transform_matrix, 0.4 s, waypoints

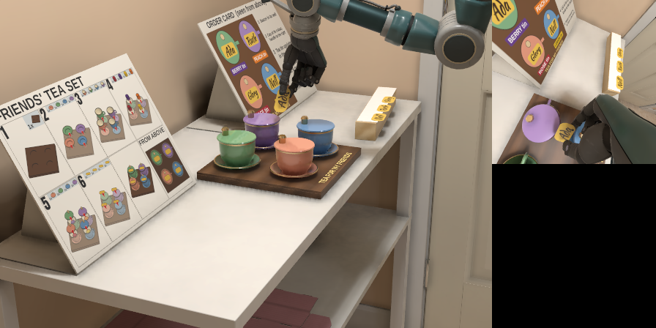R 485 -257 935, 32 32 -89, -28 -87 -41, 8, tips 15 30 124, 15 63 126, 7 43 74, -10 40 66, -21 39 60. Base. Camera 141 1422 1433, 24 -90 -36, -97 -25 -2
matrix: 0.905 -0.283 0.317 0.485 -0.383 -0.866 0.322 -0.257 0.184 -0.413 -0.892 0.935; gripper: 0.008; thumb: 0.015 0.030 0.124; index: 0.015 0.063 0.126; middle: 0.007 0.043 0.074; ring: -0.010 0.040 0.066; little: -0.021 0.039 0.060
base: 0.000 0.000 0.000

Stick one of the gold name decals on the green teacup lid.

matrix: 0.905 -0.283 0.317 0.533 -0.383 -0.866 0.321 -0.164 0.184 -0.412 -0.892 0.935; gripper: 0.009; ring: -0.010 0.040 0.064
